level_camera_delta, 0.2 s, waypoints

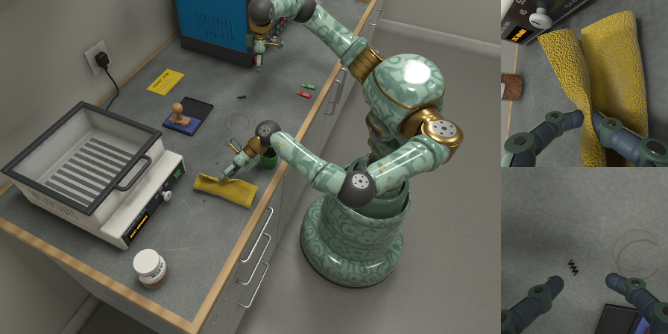R 23 629 863, 0 100 0, -13 0 -99, 26, tips 0 -19 96, 0 18 96. L -80 735 525, -70 58 -42, 28 76 58, 0, tips 0 6 94, 0 -4 93. Camera 1629, -1 79 61, 100 1 0

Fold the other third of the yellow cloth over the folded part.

R500500500500500500499t500500500i500500500 L506508512489499501500t500480486i500526477
